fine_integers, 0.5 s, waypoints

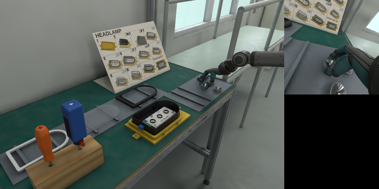R 634 -195 18, 17 37 -92, 91 -43 0, 29, tips 13 17 104, 20 58 105, 5 60 105. Base. Camera 234 693 507, 59 -63 -51, -73 -68 1
63449,-19506,1849,-24264,-15403,-5079,2908,1284,1750,10420,2042,5795,10524,547,6040,10512,0,0,0

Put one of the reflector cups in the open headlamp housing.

63486,-19297,4311,-24228,-15387,-5185,1408,1378,3330,10046,1929,4994,10322,530,5311,10283,-14,-42,0
